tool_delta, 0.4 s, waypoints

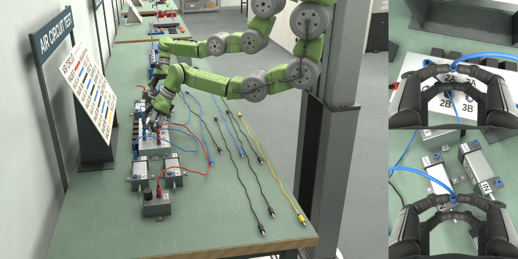R -191 647 1722, -13 82 -56, -97 0 23, 7, tips 19 -11 130, 18 12 130, -18 5 131, -18 -5 131. L -212 644 1348, -55 82 -17, -29 0 96, 7, tips 18 11 131, 18 -12 132, -18 -5 130, -18 5 130. Base. Camera 709, -2 44 90, 100 4 0

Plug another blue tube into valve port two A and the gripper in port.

R500500501500500500493t500517488i503472479m500473477r500527477 L495500506500500500493t500486491i500522486m500518487r500481487 B500500500
